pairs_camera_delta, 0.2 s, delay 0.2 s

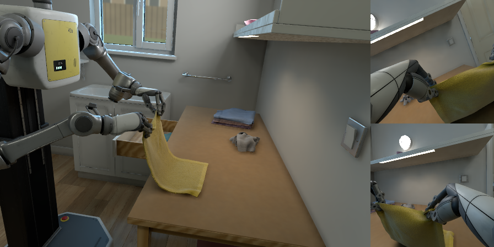R -145 23 924, 40 37 84, 89 -37 -26, 0, tips 18 46 134, 27 58 136, 4 52 136, -11 46 129. L -118 -47 1122, 38 92 0, -89 37 25, 0, tips 17 -42 135, 26 -54 136, 4 -52 135, -11 -51 132. Base. Camera 1363, 8 -94 -33

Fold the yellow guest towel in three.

R: position x=-48 y=+27 z=+16 rotation rx=+0.1 ry=-0.1 rz=+0.0 thumb thumb_x=+4 thumb_y=+33 thumb_z=-18 index index_x=-7 index_y=-21 index_z=-10 middle middle_x=+2 middle_y=-11 middle_z=-6 ring ring_x=+0 ring_y=+0 ring_z=+0 | L: position x=-48 y=+28 z=+16 rotation rx=+0.0 ry=+0.0 rz=+0.2 grip=+1 thumb thumb_x=+5 thumb_y=-36 thumb_z=-17 index index_x=-6 index_y=+21 index_z=-10 middle middle_x=+2 middle_y=+10 middle_z=-5 ring ring_x=+0 ring_y=-1 ring_z=+0 | base forward=+0 left=+0 turn_left=+0.0
